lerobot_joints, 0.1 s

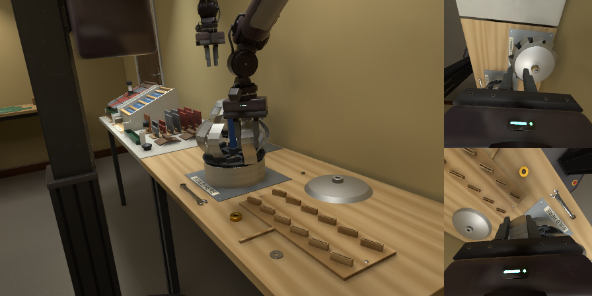R joints 84 47 -117 123 -65 -21 114, 324 -172 937, 1 0 -100, -75 66 -1, 34. L joints 130 53 -137 95 -74 21 35, 496 357 1132, 0 0 -100, 100 0 0, 22. Torso joints 867. Base. Camera -114 -897 1183, 42 86 -29, 88 -46 -8
{"right_j1.pos": 83.9, "right_j2.pos": 47.4, "right_j3.pos": -116.7, "right_j4.pos": 123.3, "right_j5.pos": -65.0, "right_j6.pos": -21.0, "right_j7.pos": 113.7, "right_grip.pos": 31, "left_j1.pos": 129.6, "left_j2.pos": 53.4, "left_j3.pos": -137.2, "left_j4.pos": 95.5, "left_j5.pos": -74.2, "left_j6.pos": 21.1, "left_j7.pos": 35.3, "left_grip.pos": 20, "t1.pos": 867.4, "forward.pos": 0.0, "left.pos": 0.0, "turn_left.pos": 0.0}

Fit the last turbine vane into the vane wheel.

{"right_j1.pos": 84.1, "right_j2.pos": 36.5, "right_j3.pos": -113.9, "right_j4.pos": 122.7, "right_j5.pos": -68.8, "right_j6.pos": -18.9, "right_j7.pos": 117.6, "right_grip.pos": 20, "left_j1.pos": 129.7, "left_j2.pos": 53.4, "left_j3.pos": -137.2, "left_j4.pos": 95.6, "left_j5.pos": -74.2, "left_j6.pos": 21.2, "left_j7.pos": 35.3, "left_grip.pos": 20, "t1.pos": 867.3, "forward.pos": 0.0, "left.pos": 0.0, "turn_left.pos": 0.0}
